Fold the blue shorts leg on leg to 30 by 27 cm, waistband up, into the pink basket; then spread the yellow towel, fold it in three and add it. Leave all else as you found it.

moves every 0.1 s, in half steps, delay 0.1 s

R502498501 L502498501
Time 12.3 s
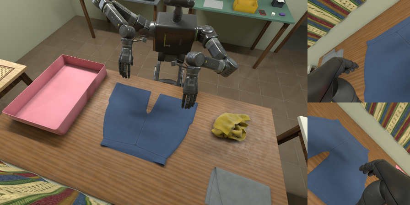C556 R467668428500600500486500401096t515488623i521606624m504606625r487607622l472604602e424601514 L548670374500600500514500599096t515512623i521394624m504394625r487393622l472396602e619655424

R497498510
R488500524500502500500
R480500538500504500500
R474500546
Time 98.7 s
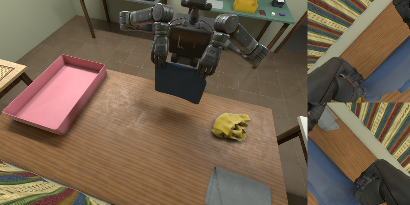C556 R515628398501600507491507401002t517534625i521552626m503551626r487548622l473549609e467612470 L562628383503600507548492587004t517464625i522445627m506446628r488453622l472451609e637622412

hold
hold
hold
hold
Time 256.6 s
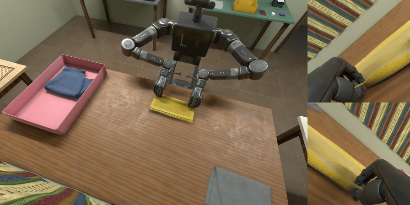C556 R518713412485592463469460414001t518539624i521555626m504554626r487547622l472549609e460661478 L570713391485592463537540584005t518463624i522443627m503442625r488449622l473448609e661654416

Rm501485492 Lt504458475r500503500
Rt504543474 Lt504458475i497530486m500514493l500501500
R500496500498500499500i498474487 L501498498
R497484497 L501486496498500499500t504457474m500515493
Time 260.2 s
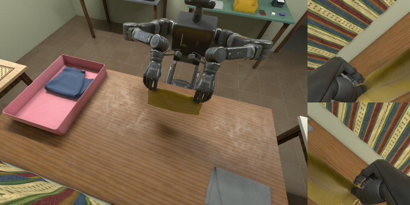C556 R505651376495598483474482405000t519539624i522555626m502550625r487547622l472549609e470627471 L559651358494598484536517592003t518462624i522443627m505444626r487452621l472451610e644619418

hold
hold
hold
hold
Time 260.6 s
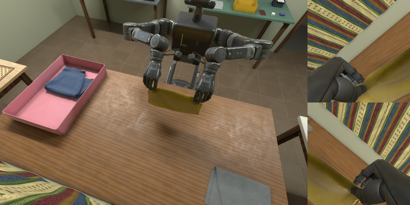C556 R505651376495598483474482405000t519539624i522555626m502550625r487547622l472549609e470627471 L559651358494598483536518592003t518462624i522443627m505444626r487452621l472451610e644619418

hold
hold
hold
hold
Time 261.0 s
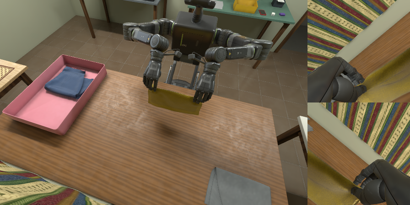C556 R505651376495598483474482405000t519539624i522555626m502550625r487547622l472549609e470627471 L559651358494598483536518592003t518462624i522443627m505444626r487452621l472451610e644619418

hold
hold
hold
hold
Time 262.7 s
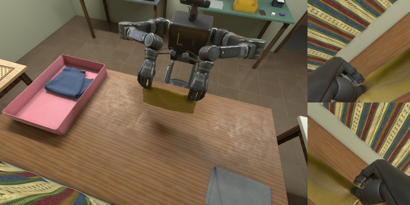C556 R495651379494598483474482405000t519539624i522555626m502550625r487547622l472549609e457627475 L548651362494598484535518592003t518462624i522443627m505444626r487452621l472451610e631619422

B500456500
B499452500
B499448500
B500444500
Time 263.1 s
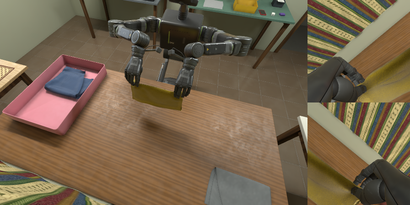C556 R477651385494598483474482405000t519539624i522555626m502550625r487547622l472549609e438627481 L530651368494598484535517592003t518462624i522443627m505444626r487452621l472451610e612619428

B500441500
B500437500
B500434500
L499496504 B500431500
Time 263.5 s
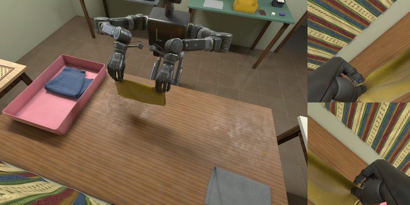C556 R455651392494598483474482405000t519539624i522555626m502550625r487547622l472549609e420627487 L509651375494598484535517592003t518462624i522443627m505444626r487452621l472451610e594619434

B499430500
B499428500
B500427500
B500427500
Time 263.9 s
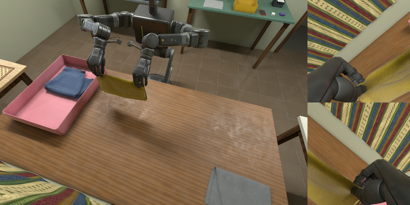C556 R423651403495598483474482405000t519539624i522555626m502550625r487547622l472549609e384627499 L477650386494598483535518592003t518462624i522443627m505444626r487452621l472451610e558619446

B500426500
B499428501
B500428501
B500431500
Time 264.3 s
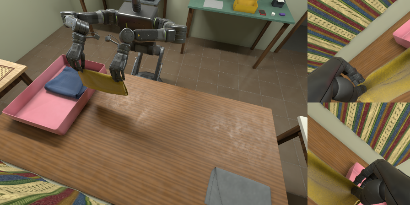C556 R394651412495598483474482405000t519539624i522555626m502550625r487547622l472549609e355627508 L447651395494598484535517592003t518462624i522443627m505444626r487452621l472451610e529619456

B500432500
B499434500
B499437500
B500439500
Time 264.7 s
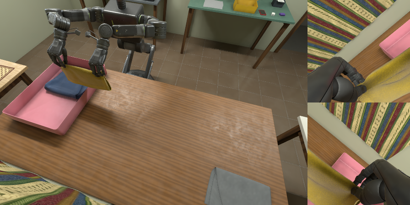C556 R366651421495598483474482405000t519539624i522555626m502550625r487547622l472549609e328627517 L420651404494598483535517592003t518462624i522443627m505444626r487452621l472451610e502619464

B500443500
B500448500
B500452500
R506496502502500501500 B500456500
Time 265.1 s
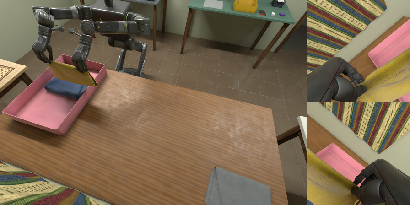C556 R343651429495598483474482405000t519539624i522555626m502550625r487547622l472549609e306627524 L397651411494598483535517592003t518462624i522443627m505444626r487452621l472451610e480619471

B499462500
R504496501 B499467500
B500472500
B500477500
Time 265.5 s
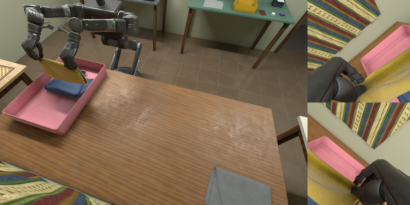C556 R329651434494598484474483405000t519539624i522555626m502550625r487547622l472549609e292627529 L382650417494598483535518592003t518462624i522443627m505444626r487452621l472451610e466619476

B500483500
B500489500
hold
hold
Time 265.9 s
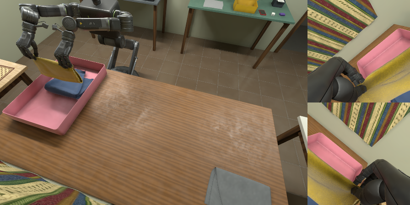C556 R322651436495599484474483405000t519539624i522555626m502550625r487547622l472549609e287627530 L376651418494598483535517592003t518462624i522443627m505444626r487452621l472451610e462619478

hold
hold
hold
hold
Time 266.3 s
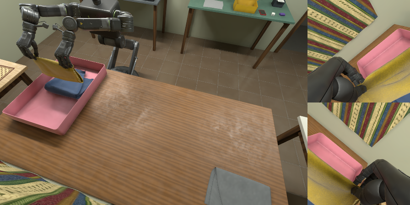C556 R323651436494598484474483405000t519539624i522555626m502550625r487547622l472549609e288627530 L377651418494598483535518592003t518462624i522443627m505444626r487452621l472451610e462619478

hold
hold
hold
hold
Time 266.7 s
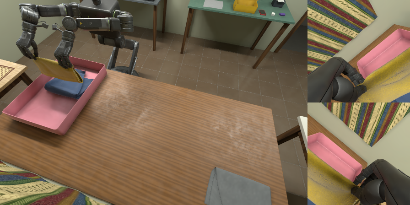C556 R323651436494598484474483405000t519539624i522555626m502550625r487547622l472549609e288627530 L376651418494598483535518592003t518462624i522443627m505444626r487452621l472451610e462619478

hold
hold
hold
R496504499 L496504499
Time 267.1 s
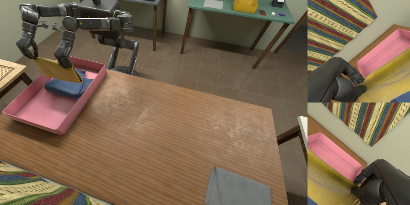C556 R323651436494598484474483405000t519539624i522555626m502550625r487547622l472549609e288627530 L376651418494598483535518592003t518462624i522443627m505444626r487452621l472451610e462619478

R493510497 L493510497
R488516493 L488516493501500498500
R488516493501500498500 L489516491
R488518493 L489518491503500500500
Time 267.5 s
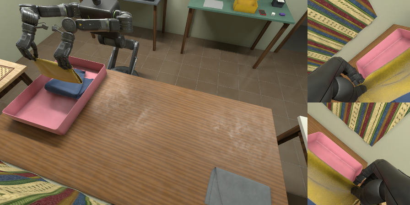C556 R321653434494599484474483405000t519539624i522555626m502550625r487547622l472549609e287629530 L375653417495599484535517592003t518462624i522443627m505444626r487452621l472451610e459620477

R488518493503500500500 L489520491
R489522494 L488522493503500500500
R489524494 L489524494
R489526494501500498500 L491524495501500498500
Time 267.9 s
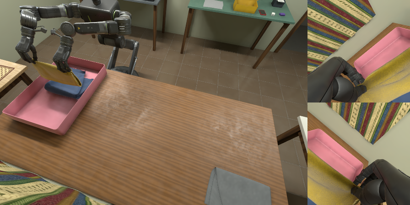C556 R319658433495599485474484405000t519539624i522555626m502550625r487547622l472549609e287631529 L372657415495599485535515592003t518462624i522444627m505444626r487452621l472451610e457622476

R490526497 L491528495
R493528499501500498500 L494530498501500498500
R494530501 L494532501503500500500
R496534502 L497532503
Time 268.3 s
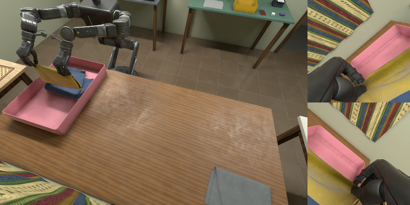C556 R317663432496599486474485405000t519539624i522555626m502550625r487547622l472549609e286634529 L371663414496599486536515592003t518462624i522444627m505444626r487452621l472451610e455625475

R499538504 L499538504e498514496
R499538504 L499538504e500512497
R501538506 L501538506
R503536512499500502500 L502534510497500500500
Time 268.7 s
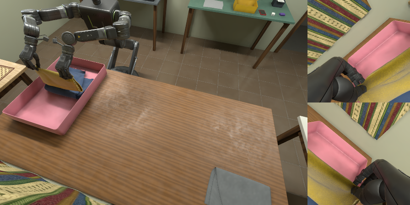C556 R316671432496599486474485405000t519539624i522555626m502550625r487547622l472549609e284638530 L370671414495599487536514592003t518462624i522444627m505444626r487452621l472451610e455628474

R506530518496500502500e488514508 L506530518496500502500
R510526529493500502500e483512515 L510526529493500502500
R512522536492500501500e478508524 L514526537493500502500
R513524541490500502500e478512524 L514524540490500502500
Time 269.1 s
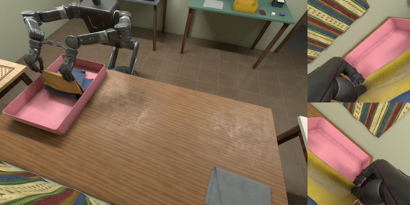C556 R318678435494598483474482405000t519539624i522555626m502550625r487547622l472549609e281641533 L371677418494598483535518592003t518462624i522443627m505444626r487452621l472451610e459630474

R514524540492500504500 L513524538492500504500
R512528536492500504500 L511528537492500504500
R512526533492500504500 L512526533492500504500
R511528534490500502500 L512528533490500502500e517512501
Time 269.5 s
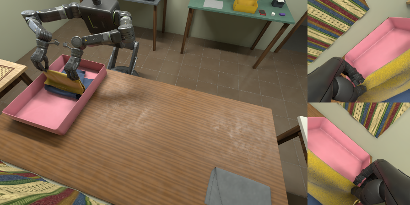C556 R320682442493597478474477406000t519539624i522555626m502550625r487547622l472549609e278643537 L373682424492597478535523591003t518462624i522443627m505443626r487452621l472451610e463632474

R511526534490500502500 L512526533490500502500e514510501
R512526533490500502500 L511526534490500502500
R511528532492500504500 L512528533493500502500
R512528530492500504500 L512528530493500502500
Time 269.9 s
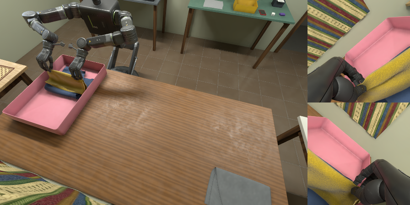C556 R322688448491595471475469408000t519539624i522555626m502550625r487547622l472549609e275648541 L375688431490595471535531589003t518461624i522443627m506443626r487452621l472451610e467636474

R510526529492500504500 L510526529492500504500
R510524529493500502500 L509526530490500502500
R509524527493500502500 L509524527490500502500
R509524527493500502500 L510524526493500502500
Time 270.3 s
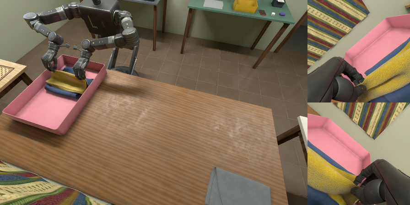C556 R324693453489593466476464410000t519539624i522555626m501550625r487547622l472549609e273652543 L377694436489593466534536587003t518461624i522443628m506443627r487452621l472451610e469640474

R508524525492500504500 L510522523493500502500
R508522525493500502500 L510522523493500502500e503514500
R508522522493500502500 L507522523493500502500
R508520522493500502500 L508520522493500502500
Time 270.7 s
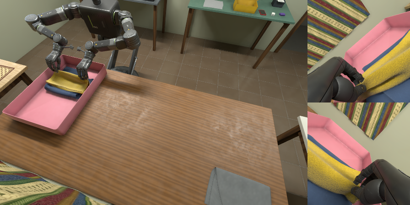C556 R325698458487591461476459412000t519540624i522556626m501550625r487547622l472549609e273656545 L378698440487591461533541585003t518461624i522442628m506443627r487452621l472451610e470643474

R507520521493500502500 L507520521494500501500
R506516518494500501500e499510504 L508516519494500501500
R506514518494500501500 L506516518496500502500
R507512516496500502500 L505512517495500503500
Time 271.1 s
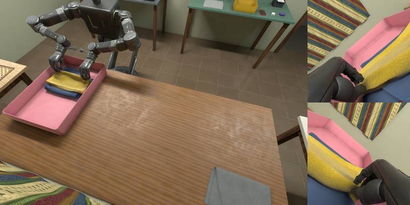C556 R326702461486589457477455414000t519540624i522556626m501550625r487547622l472549609e272659546 L380702444486590458533544583003t518460624i522442628m506443627r487452621l472451610e470647474

R506512515496500502500 L506512515
R504506508 L504508511497500500500
hold
hold
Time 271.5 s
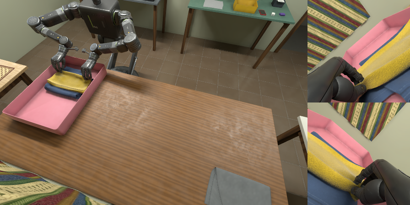C556 R327705463486588455477453415000t519540624i522556626m501551625r487547622l472549609e272660547 L380705446485589456533546582003t518460624i522442628m506442627r487452621l472451610e470649474

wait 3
L502498501
hold
hold
R502500504 L503500503
R502502507 L503502505
R502504510 L504504508
R502504510 L504504508
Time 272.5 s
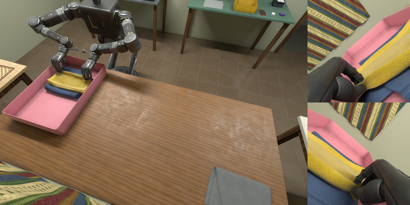C556 R327705464486588455477453415000t519540624i522556626m501551625r487547622l472549609e272661547 L381705446486589456533546582003t518460624i522442628m506442627r487452621l472451610e470650474

R502506510 L504504508
R502504507 L504504508
R502502504
hold
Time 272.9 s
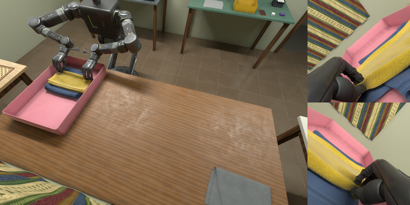C556 R327706465486588455477453415000t519540624i522556626m501551625r487547622l472549609e272662547 L381706447486589456533546582003t518460624i522442628m506442627r487452621l472451610e470650474

hold
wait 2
Rt501535480i498478489m503492495r500504500l499503501 Lt502465480i497527488m499512493r500497501l499496500
Rt498512494i499496497m502505499r499514501l498513502 Lt499488494i498508496m499499497r500491501l498487501
R500496503t496488500i500513499m501515500r498525502l499520501 Lt497512500i499489499m499488498r500481501l499480501
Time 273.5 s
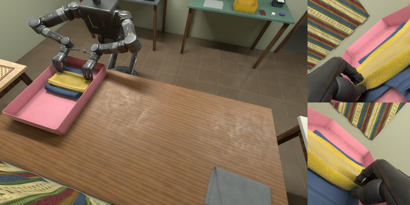C556 R327706465486588455477453415000t519541624i520557626m502553625r487551622l471553610e272662547 L381706447486589456533546582004t518460624i521441628m504441626r487449622l471447610e470650474

Rt496480501i501515499m501514499r500517500l501521500 L500498503t497519501i500488498m500486499r500479501l501480500
Rt496477501i500515499m502518500r502508498l502513499 Lt497521500i500486497m500487499r501487499
R502498501t499487501i500508500m501511501r502506498l502507499 Lt499514500i500492498m500494500r500492499l502493499
Rt500496500i500502500m501505501l501503499 Lt500504500i500497500m500499500
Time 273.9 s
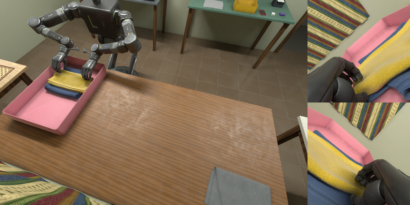C556 R327706465486588455477453415039t514520624i521574625m504573625r488569621l472573610e272662547 L381706448486589456533546582039t515480624i521427625m504426625r488430622l472427610e470650474

Rt501501500i500499500 Lt500499501i500501501r500497500l500498499
Rr500501500
Ri500499500 Lt500498500
R502496504t500501500 L502496504
R502496504503500500500 L502496504502500501500
